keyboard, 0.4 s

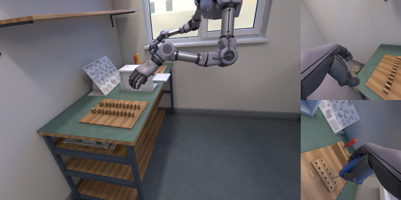R -10 401 1887, -12 95 27, -99 -10 -9, 35, tips 15 20 124, 22 69 125, 5 69 125, -13 67 121, -32 64 110. L -102 323 810, -42 90 14, 72 24 65, 65, tips 15 -6 124, 24 -87 125, 5 -87 125, -14 -86 122, -36 -87 109. Base. Camera 1417, -5 47 88, 99 11 0

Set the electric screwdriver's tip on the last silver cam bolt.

R> a1 f3 w1 x15 index 0 0 -1 L> x1
